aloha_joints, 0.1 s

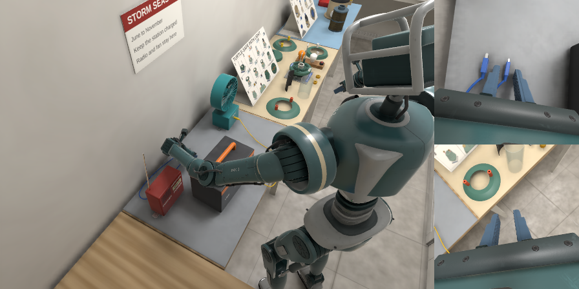R joints 41 80 -55 116 56 -53 -142, 481 -374 234, 57 4 -82, 7 -100 1, 26. L joints 38 31 -22 36 -103 67 -88, 562 355 20, 29 -51 -81, -87 -50 0, 26. Torso joints 479. Base. Camera -282 587 1053, 62 -26 -74, -40 -92 -1
[0.663, 0.538, -0.379, 0.629, -1.798, 1.163, -1.531, 0.23, 0.724, 1.396, -0.951, 2.019, 0.983, -0.920, -2.474, 0.24, 0.479, 0.000, 0.000, 0.000]

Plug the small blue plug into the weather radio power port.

[0.670, 0.525, -0.382, 0.601, -1.798, 1.153, -1.548, 0.23, 0.724, 1.395, -0.951, 2.019, 0.983, -0.921, -2.475, 0.24, 0.479, 0.000, 0.000, 0.000]
